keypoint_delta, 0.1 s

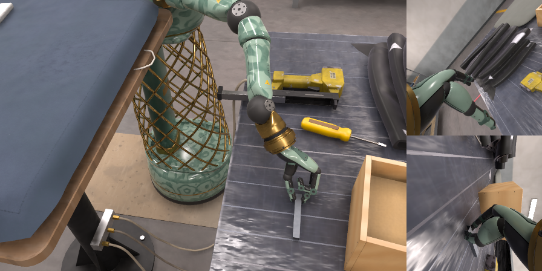R 152 642 410, -13 84 -53, 97 0 -24, 1, tips 13 29 104, 13 49 105, 5 37 60. L 280 342 914, 0 100 0, -98 0 20, 81, tips 13 10 103, 18 -89 104, 3 -89 105. Camera 654, -5 73 68, 100 7 0

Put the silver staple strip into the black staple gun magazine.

R500500500504500499496500501t501509497i501491497m500500498 L500500500
